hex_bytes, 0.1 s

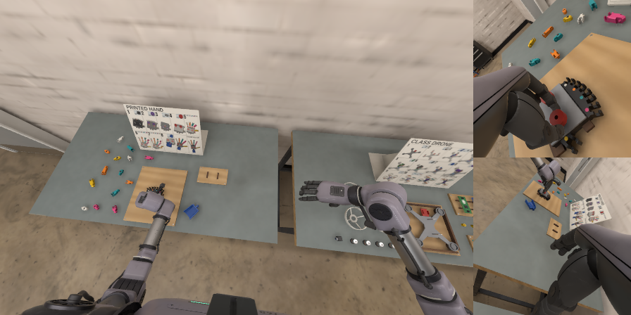R 318 645 88, -1 100 0, -96 -1 28, 96, tips 15 -12 123, 26 105 124, 5 106 125, -16 106 122, -40 102 103. L -461 893 130, 0 100 -1, 97 0 -24, 9, tips 14 -28 124, 22 -61 126, 5 -43 64, -12 -41 57, -27 -39 52. Base. Camera 944, 0 92 39, 100 0 0

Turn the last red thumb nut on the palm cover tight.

8008008008008008000008008008008008008008008008008008008008008008008037F58018067F9ABAFFF800800800800800800800800800800800800800800800800800800
